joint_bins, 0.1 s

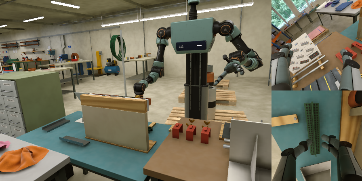R joints 6 8 77 8 -73 3, 481 -301 92, 17 -1 -99, 98 -8 17, 25, tips 0 -22 146, 12 21 146, -12 20 146. L joints -15 35 130 17 -43 76, 536 287 426, 91 -14 -39, -34 -79 -52, 126, tips 0 75 145, 12 -74 147, -12 -74 147. Torso joints 877. Base. Camera 1598 338 614, -84 -49 -23, -49 87 -6

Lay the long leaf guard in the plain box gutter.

129 127 121 127 134 127 51 128 129 128 128 128 128 128 128 128 128 128 128 128 128 128 255 128 128 128 128 128 128 128 128 128 128 128 128 128
